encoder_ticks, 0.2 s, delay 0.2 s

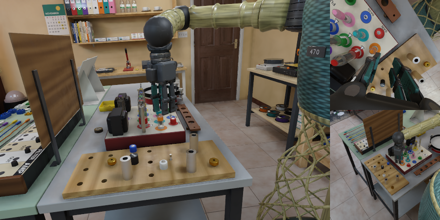R joints 96 44 79 121 -90 -82 43, 613 -107 150, -1 -1 -100, -56 83 0, 34. Torso joints 672. Base. Camera 657 527 361, -7 -94 -33, -99 9 -6
3137,2549,2943,3423,1025,1111,2534,34,672,0,0,2048

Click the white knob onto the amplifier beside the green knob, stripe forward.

3125,2419,2955,3357,1031,1121,2614,34,671,0,0,2048
